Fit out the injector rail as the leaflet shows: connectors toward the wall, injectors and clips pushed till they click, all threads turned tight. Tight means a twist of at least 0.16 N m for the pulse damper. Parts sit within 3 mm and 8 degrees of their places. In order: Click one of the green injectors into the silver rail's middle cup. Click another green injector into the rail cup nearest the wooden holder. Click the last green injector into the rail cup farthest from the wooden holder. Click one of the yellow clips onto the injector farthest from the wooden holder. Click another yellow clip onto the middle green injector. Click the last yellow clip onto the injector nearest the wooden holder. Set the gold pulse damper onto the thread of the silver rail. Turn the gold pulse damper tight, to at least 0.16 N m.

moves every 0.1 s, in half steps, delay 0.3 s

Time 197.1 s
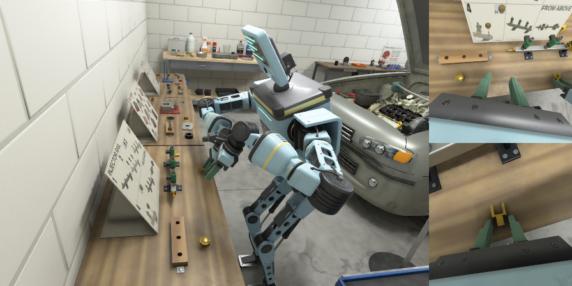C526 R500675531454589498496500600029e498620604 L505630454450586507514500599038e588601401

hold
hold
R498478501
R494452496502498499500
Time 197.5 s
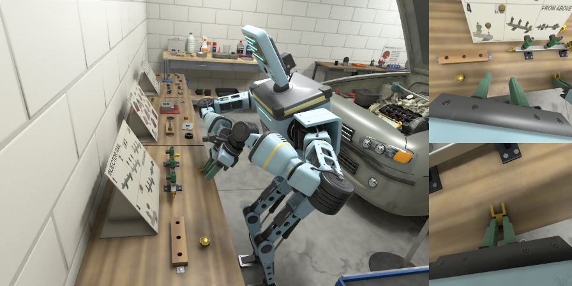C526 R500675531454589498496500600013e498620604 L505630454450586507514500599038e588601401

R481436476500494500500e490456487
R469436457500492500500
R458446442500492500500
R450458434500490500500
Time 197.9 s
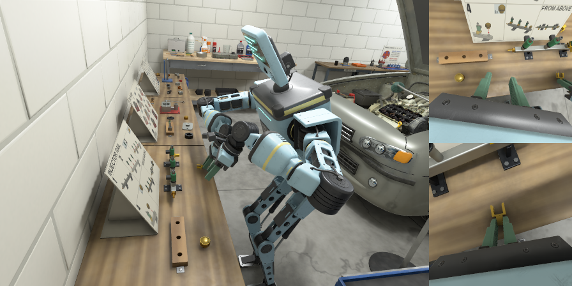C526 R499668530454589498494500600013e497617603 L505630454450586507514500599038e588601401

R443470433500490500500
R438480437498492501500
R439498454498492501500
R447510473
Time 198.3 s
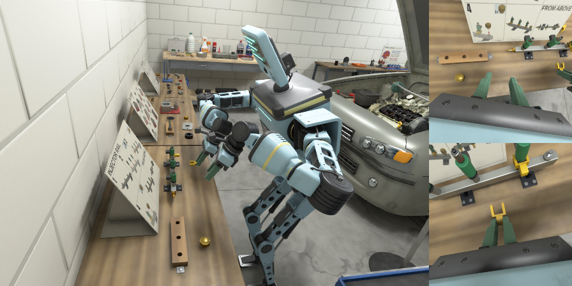C526 R490658517455589495488499599013e496609596 L505630454450586507514500599038e588601401

R469510489
hold
R500500500
R500500500500498500500
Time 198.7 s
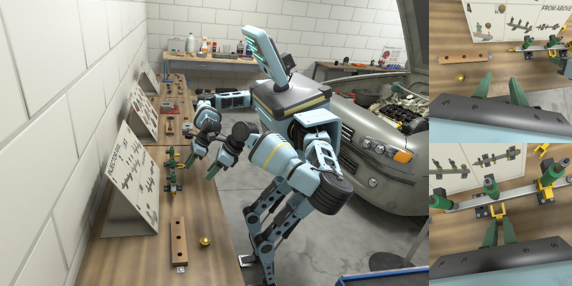C526 R478657509455589493484500599013e497608590 L505630454450586507514500599038e588601401

hold
hold
R491502499
R484502498
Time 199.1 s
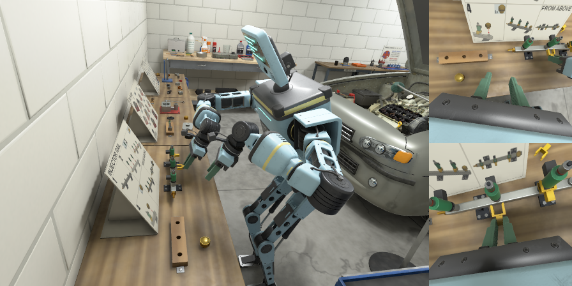C526 R478658508455589492483500598013e497608589 L505630454450586507514500599038e588601401

R484502498
R490500498
R492500497
R492500497
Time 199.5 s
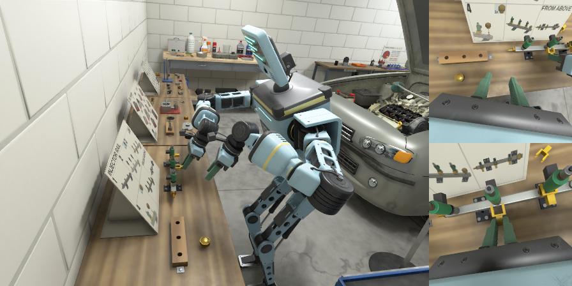C526 R476658508455589492483500599013e497608589 L505630454450586507514500599038e588601401

R493500499
R491500499
hold
hold
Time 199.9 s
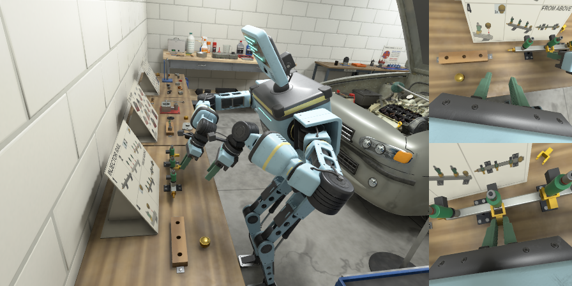C526 R474658508455589492483500598013e497608589 L505630454450586507514500599038e588601401

hold
R494500501
R488500498
R486500497
R486500497
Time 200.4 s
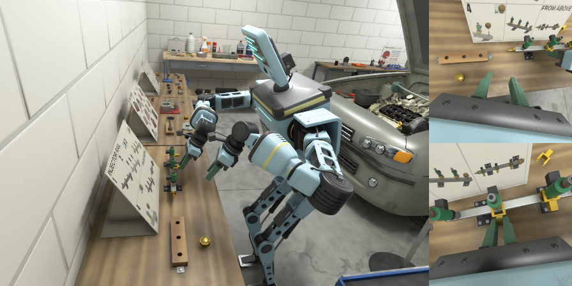C526 R473658508455589492483500598013e497608589 L505630454450586507514500599038e588601401

R487500499
R484500498
hold
R487502499
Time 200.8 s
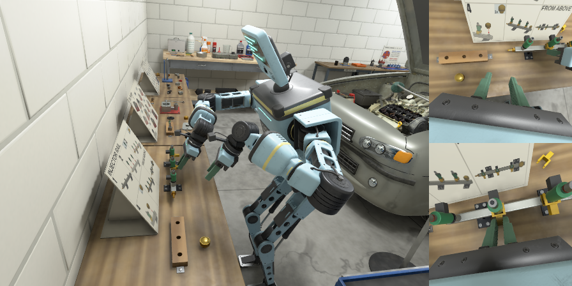C526 R471658507455589492483500598013e498608588 L505630454450586507514500599038e588601401

R491502499
R496502500
R500502500
R503502501
hold
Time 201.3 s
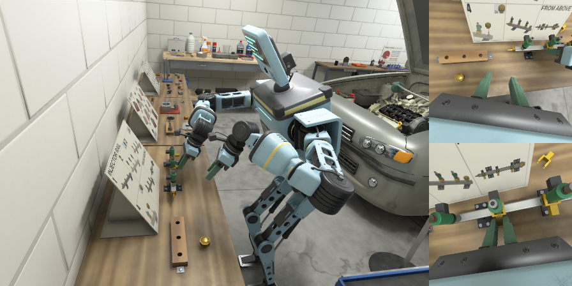C526 R471658507455589493483500598013e498608588 L505630454450586507514500599038e588601401

hold
R503500501499500498517
hold
R503500501
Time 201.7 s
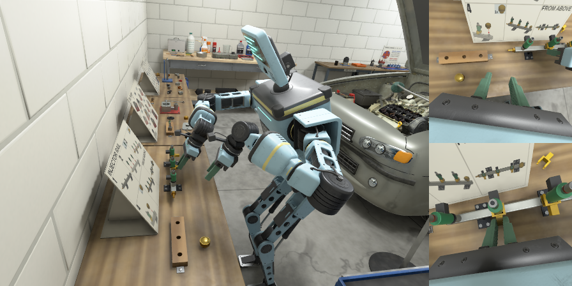C526 R471658507454589492483500598013e497608589 L505630454450586507514500599038e588601401

hold
hold
hold
R516476506
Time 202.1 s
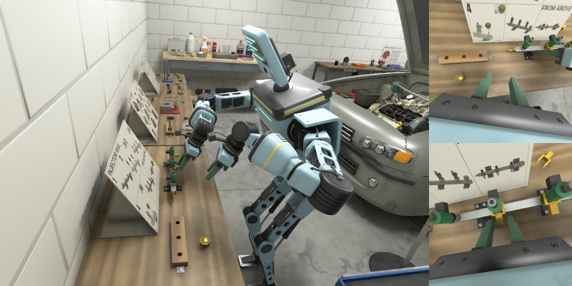C526 R471658508455589492483500598030e497608589 L505630454450586507514500599038e588601401

R531452517499500503510
R538438538
R539438562501498502500e489462557
R537438576501498502500
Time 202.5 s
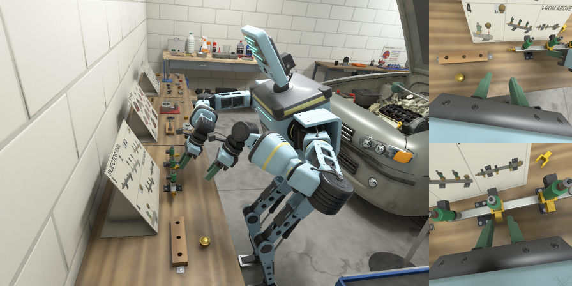C526 R474654508455589492483500598031e497607589 L505630454450586507514500599038e588601401

R533444582501498502500
R530448585501498502500
R527450584499498503500
R523458575501500502500
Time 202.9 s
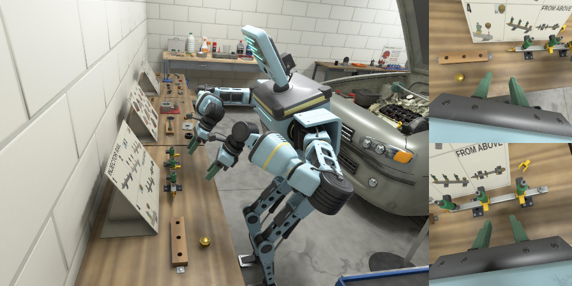C526 R482641522453588491481500598040e495600601 L505630454450586507514500599038e588601401

R520464561501500502500
R510480535
R503494512
hold
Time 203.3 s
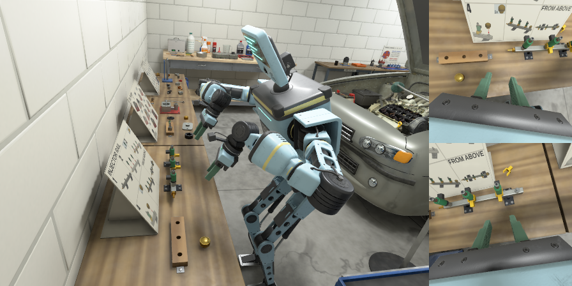C526 R487631538451587490480500598040e495595617 L505630454450586507514500599038e588601401

hold
hold
B503496494
B509489485
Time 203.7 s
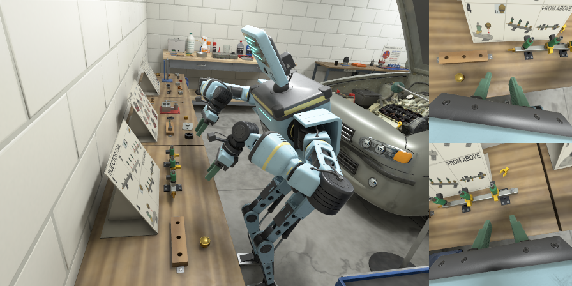C526 R488629541451587490480500598040e496594621 L505630454450586507514500599038e588601401

R497502503 B515481475
B520475466
B523470459
B525467456
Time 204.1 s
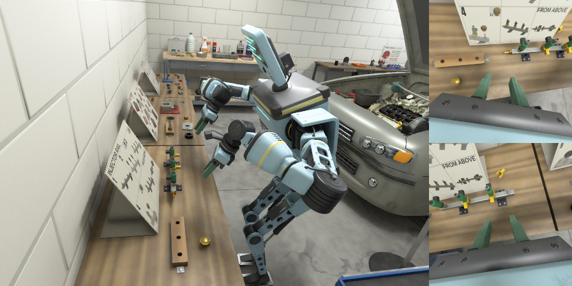C526 R486629546450586491483500599040e496594624 L500630459450586508516500599038e583601403

B526466456
B524469458
B521473463
B516478470
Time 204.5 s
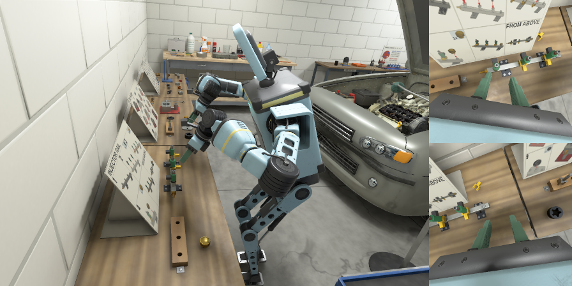C526 R474629573450587497495500600040e494594647 L477630484452586514528500596038e555601417

B511485480
B505494491
hold
hold
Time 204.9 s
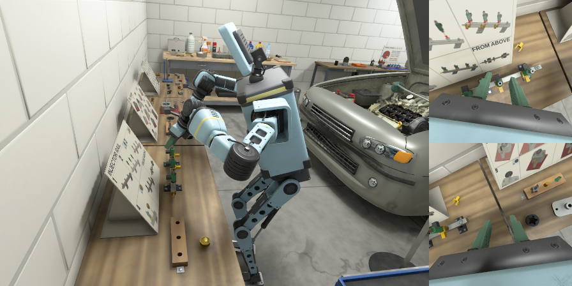C526 R467630596450587502505501600040e495594669 L461630508454587519538500592038e530601433

hold
hold
hold
hold
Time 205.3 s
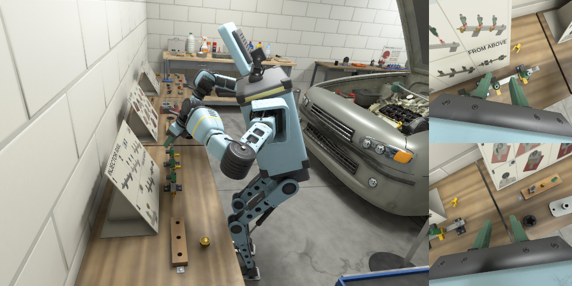C526 R467629597450587503506500600040e495594672 L460630508454586520539500592038e526601436

hold
L491510510508482492500
L479520522515462485500
L467530534520446476500
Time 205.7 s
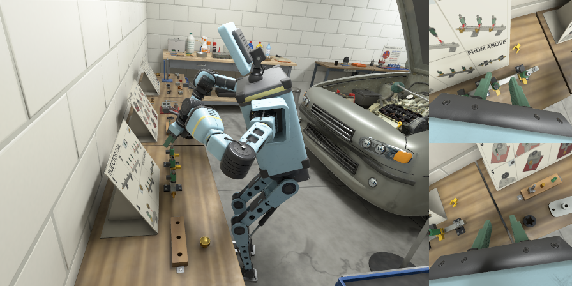C526 R467630597450587503506500600040e495594672 L460630509454586520539500592038e527601436

L462536538523436473500
L459540541525428472500
L460540543523422473500
L458540544521420472500e436518560
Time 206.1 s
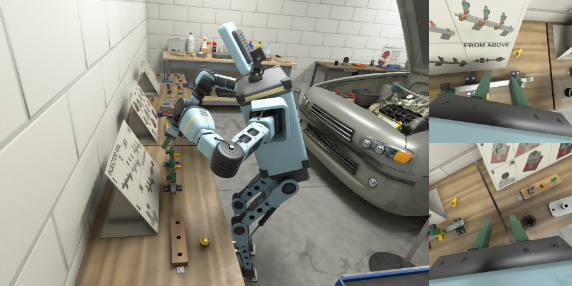C526 R467629598450587503506500600040e495594672 L455635514460590517508485599038e518604440

L458538544517420473500
L460538543516420476500
L460540543514420477500
L459540541512418477500
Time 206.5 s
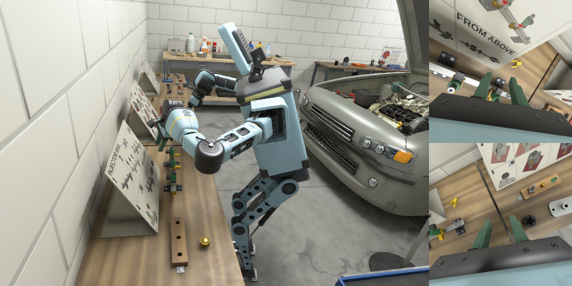C526 R467629598450587503506500600040e495594672 L445644523471595512450474583038e504609452

L458538544508416477500
L458540544504416479500
L460540543503416481500
L463540540502418484500
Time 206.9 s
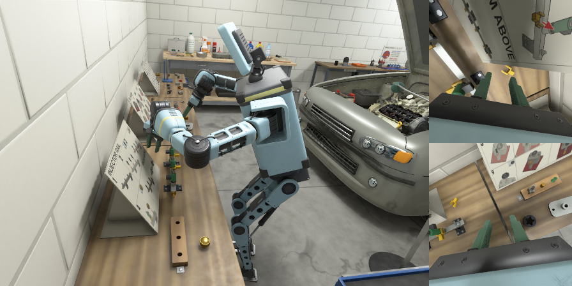C526 R467629598450587503506500600040e495594672 L436652532483598507408481536038e493614466

L466542536500422485500
L474544526497438488500
L485542515497458493500
L494526507498478496500
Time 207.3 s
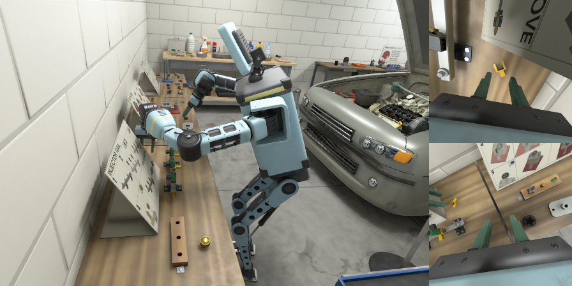C526 R467629598450587503506500600040e495594672 L428661542495600502403496475038e485617484

hold
hold
hold
L497512499500494500500
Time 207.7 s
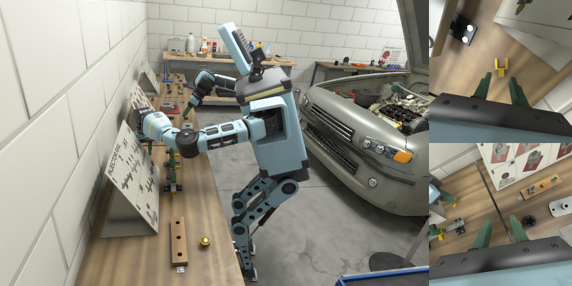C526 R467630598450587503506500600040e495594672 L425668545500600500413500450038e483620494

L495524498500488500500
L497530499
L498530501
L500526500
L500522500
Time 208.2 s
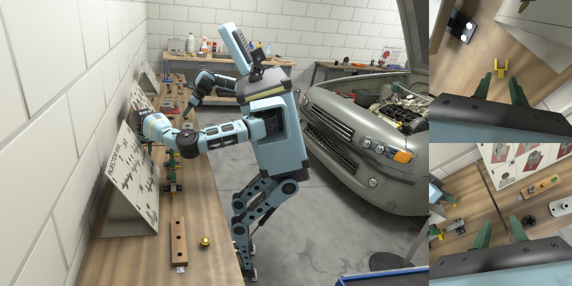C526 R467630598450587503506500600040e495594672 L424670544500600500416500446038e483621495

L500516500
L500510500
L500506500
hold
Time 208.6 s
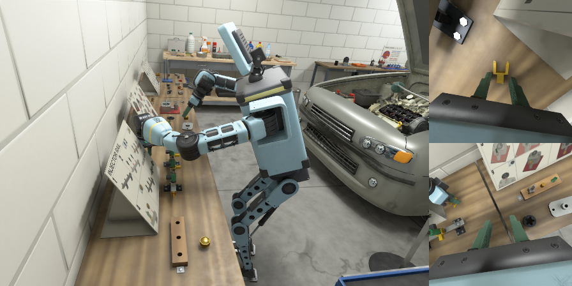C526 R467629598450587503506500600040e495594672 L424676544500600500416500446038e483623495

L500506500500498500461
hold
hold
hold
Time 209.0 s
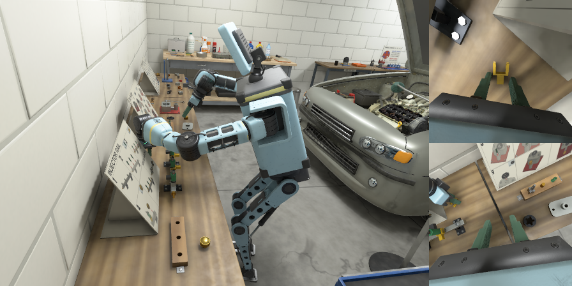C526 R467629598450587503506500600040e495594672 L424676544500600500416500446037e484624495

hold
hold
L499476498500508500500
L499444498500518500500
L500408500500534500500
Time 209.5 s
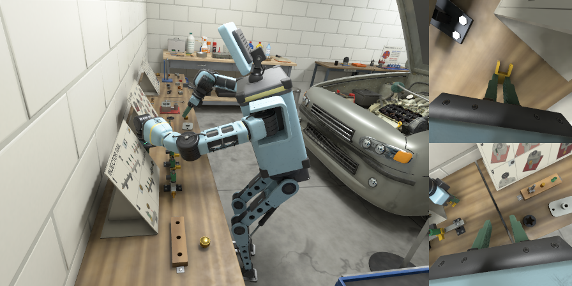C526 R467629598450587503506500600040e495594672 L424676545500600500417500445013e484624495

L507394495500546500500
L516386487500552500500
L527390476499554498500e500432459
L543404458499556498500e510418433
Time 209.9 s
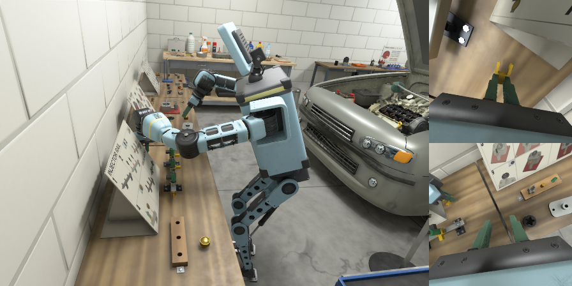C526 R466629598450587503506500600040e495594672 L424666544500600500410500457013e482619494

L560420442500556500500e523418412
L577448430501554497500e540450400
L586474422501554497500
L588496417499556498500
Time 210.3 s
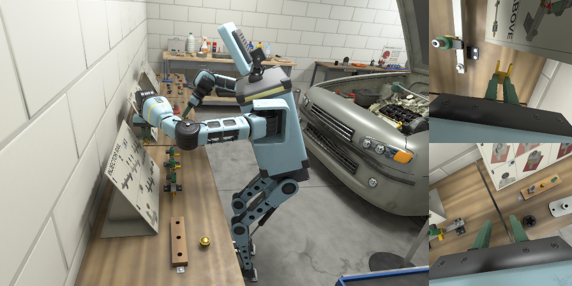C526 R466630598450587503506500600040e495594672 L430643539500600500400500496013e482604485

L590510416499556498500
L589516419501556497500
L589518419501556497500
L588520417499556498500
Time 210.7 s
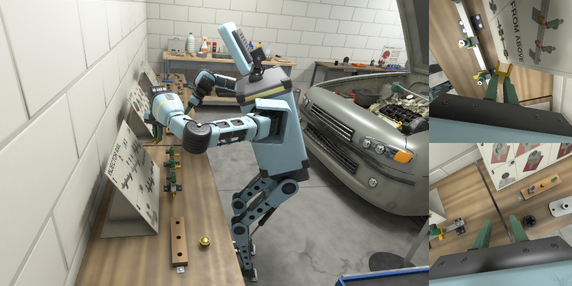C526 R467630598450587503506500600040e495594672 L448635523499600500407499537013e493598463

L587522417499554498500
L584530416499554498500
L578538419499554498500
L565554422499554498500
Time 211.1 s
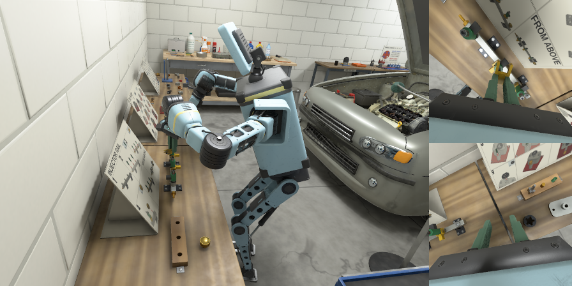C526 R467629598450587503506500600040e495594672 L467639506500600500430500572013e511600445

L543566432501550497500
L513570455500538500500
L491562478500524500500
L488538492
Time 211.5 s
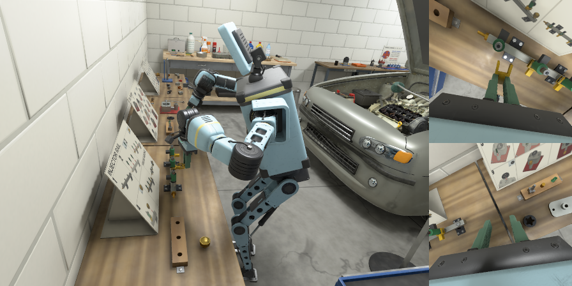C526 R467629597450587503506500600040e495594672 L484647489501600500464501593013e535600432

L495514498
hold
hold
L489498500499500503500
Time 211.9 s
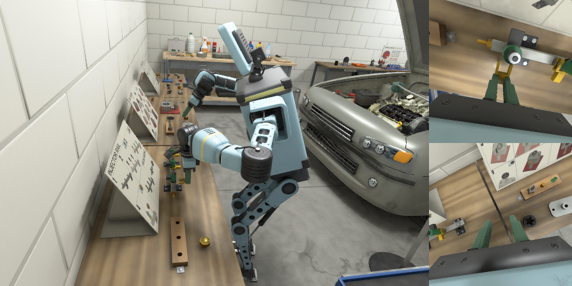C526 R466630598450587503506500600040e495594672 L484659482502600500483500599013e541601431

L478496500500500504500
L480496500
L487498499
L490500498
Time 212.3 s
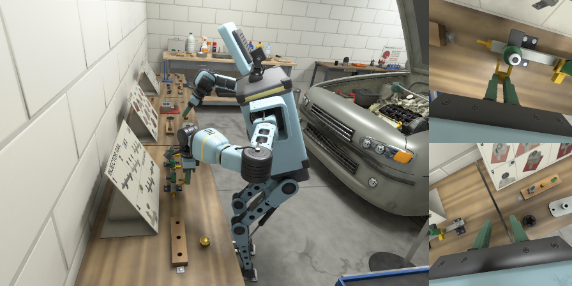C526 R467629598450587503506500600040e495594672 L484660482501600500483500599013e541601431

L493500499
L493500499
L491500499
hold
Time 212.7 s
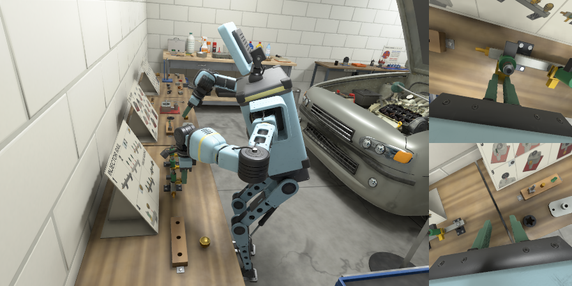C526 R467629598450587503506500600040e495594672 L480659482500600500483500598013e539601431

hold
hold
L495500498
L488498498
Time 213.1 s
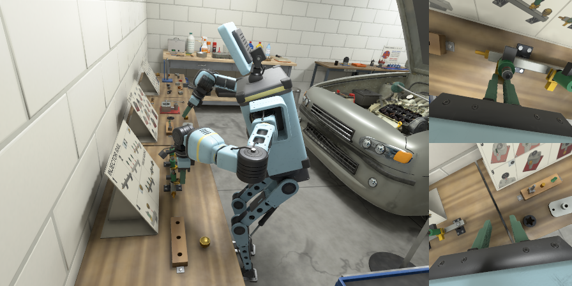C526 R467629598450587503506500600040e495594672 L479659482499600500483500598013e538602431

L486498497
L486500497
L488500498
L488498498
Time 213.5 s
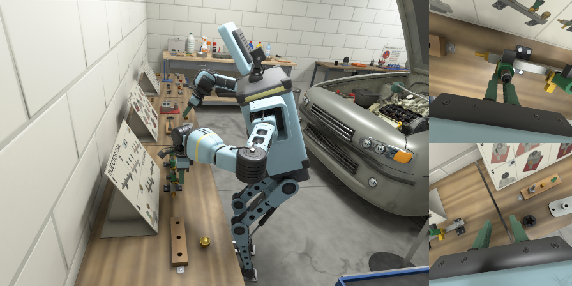C526 R467629598450587503506500600040e495594672 L478659481500600500483500598013e537602432

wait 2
L493498499
L496498500
L500498500
L503498501
